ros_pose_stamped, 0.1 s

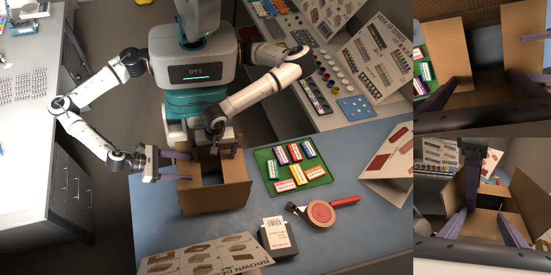R 445 -64 206, 0 91 -41, 100 -1 0, 76. L 413 39 201, 0 1 -100, 0 -100 -1, 128. Base. Camera 886 -32 1086, -54 5 -84, 11 99 -1
right_pose: {position: {x: 0.4452, y: -0.0643, z: 0.2065}, orientation: {x: -0.595, y: -0.591, z: -0.386, w: 0.386}}
right_gripper: {position: 0.0756}
left_pose: {position: {x: 0.4133, y: 0.0394, z: 0.2014}, orientation: {x: -1.000, y: 0.002, z: -0.001, w: 0.005}}
left_gripper: {position: 0.1280}
base: {forward: 0.0000, left: 0.0000, turn_left: 0.000}

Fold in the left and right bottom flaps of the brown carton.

right_pose: {position: {x: 0.4561, y: -0.0738, z: 0.2591}, orientation: {x: -0.588, y: -0.597, z: -0.383, w: 0.389}}
left_pose: {position: {x: 0.4109, y: 0.0390, z: 0.1975}, orientation: {x: -1.000, y: -0.007, z: 0.000, w: 0.000}}
